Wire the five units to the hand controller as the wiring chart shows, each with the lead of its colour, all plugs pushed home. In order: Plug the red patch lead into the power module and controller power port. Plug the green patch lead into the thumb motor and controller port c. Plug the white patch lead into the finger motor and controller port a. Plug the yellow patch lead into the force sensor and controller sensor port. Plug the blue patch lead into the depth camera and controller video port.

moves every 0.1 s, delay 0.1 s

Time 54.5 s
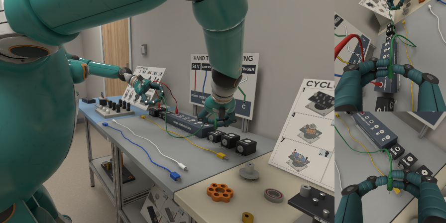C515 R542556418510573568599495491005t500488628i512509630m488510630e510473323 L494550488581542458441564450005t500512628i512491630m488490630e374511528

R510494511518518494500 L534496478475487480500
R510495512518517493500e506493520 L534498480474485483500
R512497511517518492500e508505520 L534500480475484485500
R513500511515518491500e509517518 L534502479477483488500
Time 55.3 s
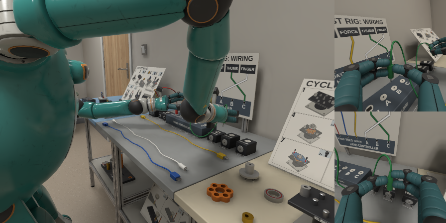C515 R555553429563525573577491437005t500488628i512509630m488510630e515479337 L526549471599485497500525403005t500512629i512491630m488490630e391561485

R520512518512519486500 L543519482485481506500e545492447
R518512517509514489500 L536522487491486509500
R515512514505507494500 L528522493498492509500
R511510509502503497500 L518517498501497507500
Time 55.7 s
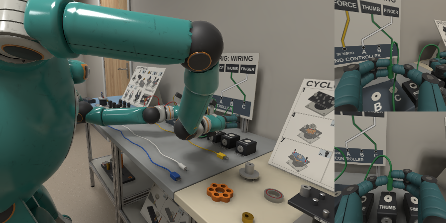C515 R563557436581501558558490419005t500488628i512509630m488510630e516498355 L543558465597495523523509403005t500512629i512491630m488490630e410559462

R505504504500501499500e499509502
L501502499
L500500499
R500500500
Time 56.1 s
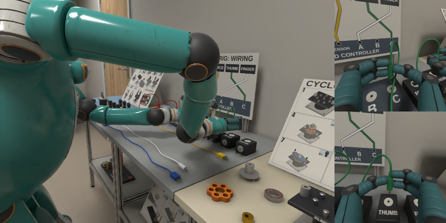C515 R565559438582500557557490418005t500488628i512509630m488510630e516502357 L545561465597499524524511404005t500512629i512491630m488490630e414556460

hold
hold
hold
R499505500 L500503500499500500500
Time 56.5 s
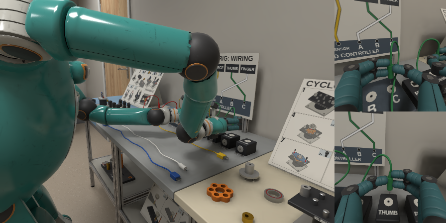C515 R565559438582500557557490418005t500488628i512509630m488510630e516502357 L546561465597499524524511404005t500512629i512491630m488490630e415556460

R499509500501499501500 L499507500497501500500
R499510500 L499509500497501500500
R499508500 L499507500
R499505500 L500504500499500500500
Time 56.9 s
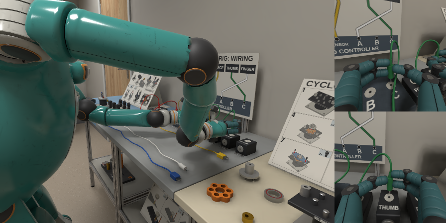C515 R565562438582500558557491419005t500488628i512509630m488510630e515505357 L545564465597500523523508403005t500512629i512491630m488490630e414556460

L500502500
hold
hold
hold
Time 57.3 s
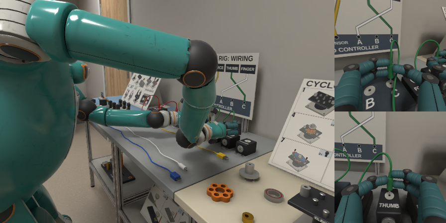C515 R565563438582500558557491419005t500488628i512509630m488510630e515506357 L545565465597500523523507403005t500512629i512491630m488490630e414556460

hold
hold
hold
hold
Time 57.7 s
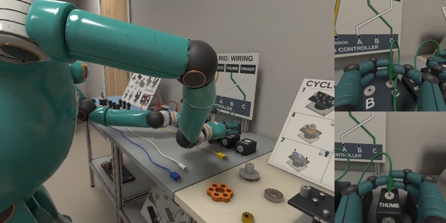C515 R565563438582500558558491419005t500488628i512509630m488510630e515506357 L545565465597500523523507403005t500512629i512491630m488490630e414556460

hold
hold
hold
hold
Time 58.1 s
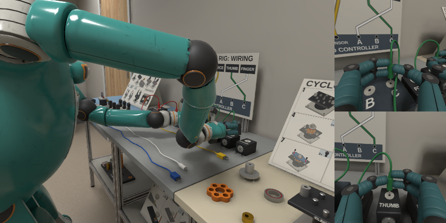C515 R565563438582500558558491419005t500488628i512509630m488510630e515506357 L545565465597500523523507403005t500512629i512491630m488490630e414556460

R500501499
R499503499
R499504500
R500504501
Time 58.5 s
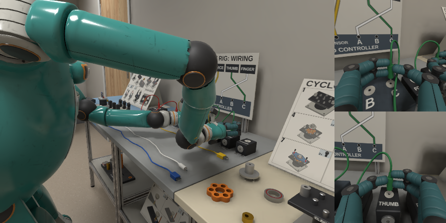C515 R565564437582500558557491419005t500488628i512509630m488510630e515506357 L545565465597500523523507403005t500512629i512491630m488490630e414556460

R501504500
R500504500
R500505500
R500506500
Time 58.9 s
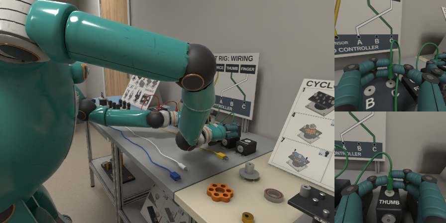C515 R565565438582500558557491419005t500488628i512509630m488510630e515508358 L545564465597500523523507403005t500512629i512491630m488490630e414556460

R499507500
R499508499500500501500
R499507499e499503504
R499508500
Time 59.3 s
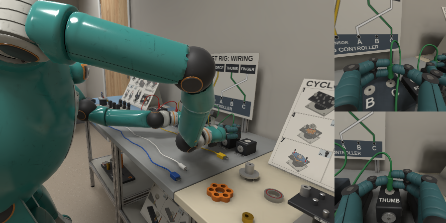C515 R565567438582499558557492418005t500488628i512509630m488510630e514509358 L545565465597500523523507403005t500512629i512491630m488490630e414556460

R501500500500500500500
R500500499
hold
hold
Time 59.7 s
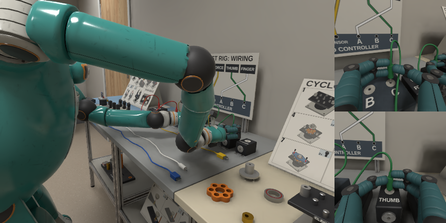C515 R565567438582499557557492418005t500488628i512509630m488510630e514508359 L545565465597500523523507403005t500512629i512491630m488490630e414556460

hold
L500500500
R500501500499500500500t500512493i500490495m500489495
R499501500498500502500
R499502500498500503500
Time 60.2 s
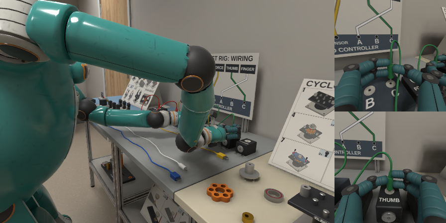C515 R565567438582500557557491419005t500488628i512509630m488510630e514508359 L545564465597500523523507403005t500512629i512491630m488490630e414556460

R500504500498500503500
R500506500498500503500t500513492i500489494m500488493
R499508500
R499510499
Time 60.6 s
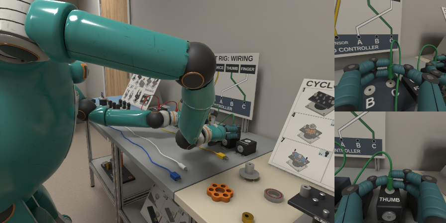C515 R565567438582504557557491419005t500488629i512509630m488511631e515507358 L545564465597500523523507403005t500512629i512491630m488490630e414556460

R499512499
R499513499
R499512500
R499513500
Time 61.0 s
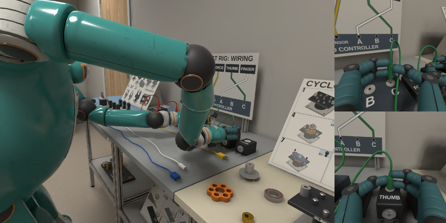C515 R565568438582504557557491419005t500488628i512509630m488511631e514508358 L545565465597500523523507403005t500512629i512491630m488490630e414556460

R499515500
R501501500500500500500 L502501501
R500501500499500501500
hold
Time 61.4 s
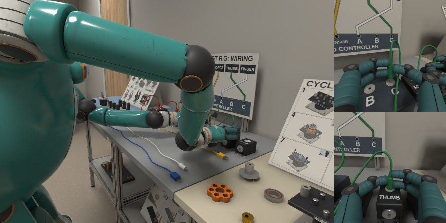C515 R565568438582504557557491418005t500488628i512509630m488510630e514508358 L545565465597501523523507403005t500512629i512491630m488490630e414556460

L500498500
hold
hold
R499501500499499501500
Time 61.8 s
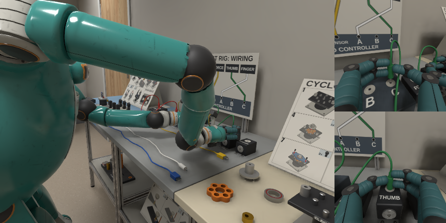C515 R565568438582505557557491418005t500488628i512509630m488511631e515508358 L545565465597500523523507403005t500512629i512491630m488490630e414557460

Rt500509495i500493496m500492495 L500500500
R498501499t500501499i500501499m500500498 L498496500
R496501497t500494501i500508501m500506500 L495490499
R494501496t500493501i500509501m500507500 L491486498500500499500
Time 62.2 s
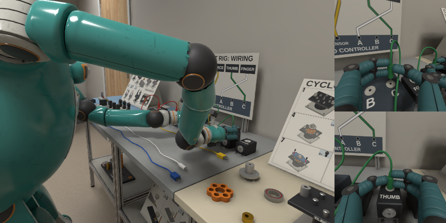C515 R564568437581506558558491419007t500487629i512510630m488512631e515507357 L545563465597500523523507403005t500512629i512491630m488490630e414557460

R492500495t500493501i500508501m500507501 L487485498499502498500
R491498494t500497500i500504500m500504500 L483483499500507495500
R489498492i500501500m500501500e501495495 L479483500502512493500
R485493487500495505500e503483483 L474484500505518495500
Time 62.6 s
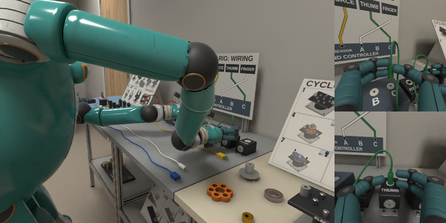C515 R561568435581506558558491419020t500481630i512518631m488518631e515507355 L540557464598497519519506402005t500512629i512491630m488490630e408560463

R480487483500489511500e504469467 L471485499508524498500
R477485480498485513500e501463459 L471489498511527502500
R476489479495482512500e497464457 L473494498513527506500
R477490479493480510500e493465458 L474496499516526510500
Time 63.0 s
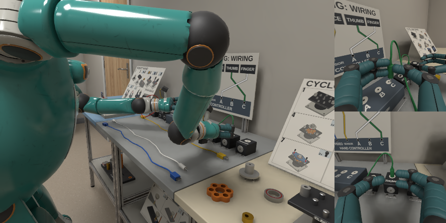C515 R551563427569519570572499430020t500481629i512518631m488518631e516496343 L526551463598495482483519403005t500512629i512491630m488490630e397555490

R478492479490479508500e490467461 L475499499518524514500
R479493479488479505500e487469464 L476500501520522517500
R479495480486479504500e485476466 L477503502520520519500
R480495481484480502500e484482467 L479503502521517520500e523404515
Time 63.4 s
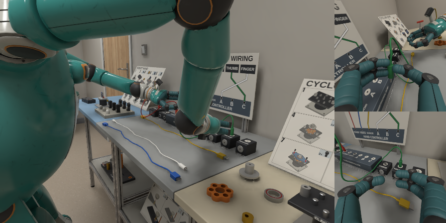C515 R541560419543537583589498455020t500481629i512518631m488518631e512482326 L515551462585524452447534423004t500512629i512491630m488490630e399521518

R481498482482480500500 L480506502521514521500e526413500
R483496485483481499500 L483505502520510520500e526423490
R486498487484484499500 L486505502517506517500e522440484
R487500488485485498500e490505481 L486507500515505516500e521453480
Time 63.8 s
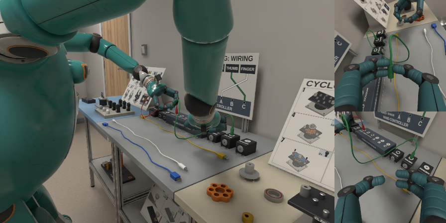C515 R533558412522555581598491480020t500481629i512518631m488518631e506474314 L507553463566556449426535443004t500512628i512491630m488490630e408485520

R486499488483484497500e491505484 L486506499515505517500e523454474
R482501485479481497500 L484511498517504519500
R480501486476479496500 L483513498519502520500
R480504485474479495500 L482517499520500521500
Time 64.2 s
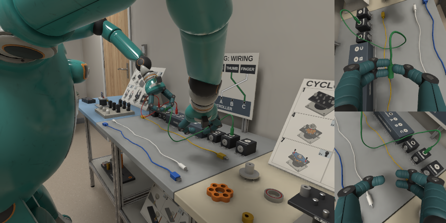C515 R525559405504577563598484513020t500481629i512518631m488518631e502474309 L499558463542583464413525456004t500512628i512491630m488490630e418465510

R481506486474480494500 L483519500519498520500
R482509486474480494500 L484522499518496519500
R484511488475482494500 L485524499516495518500e526506466
R486512490478485495500 L488525499512495515500e520519480
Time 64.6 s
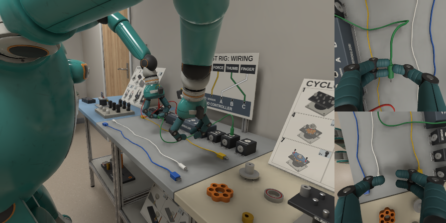C515 R517562398498595530587487547020t500481629i512518631m488518631e505471315 L491567463516598490410510458004t500512628i512491630m488490630e431456490

R489513493481489496500 L491526500507496511500e515524490
R493513495485493498500 L494524499503497507500
R495515496489496500500 L495526499500498504500
R497513498493498500500 L498521500500499501500
